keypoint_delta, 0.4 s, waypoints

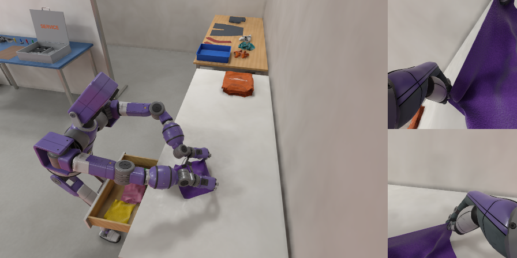R 129 1074 769, 34 83 45, 92 -21 -33, 0, tips 15 43 124, 22 49 125, 7 49 126, -13 47 122. L 95 1095 974, 27 85 46, -95 30 0, 0, tips 2 -55 119, 20 -40 121, 9 -58 129, -12 -47 122. Base. Camera 1956, 1 66 75, 100 -2 0

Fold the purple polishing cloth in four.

R497493498490504498490506499t505536480i497478488m498488494r500501500 L492490498489504498490505500t517476487i498513492m496520490r500500500 B500500500
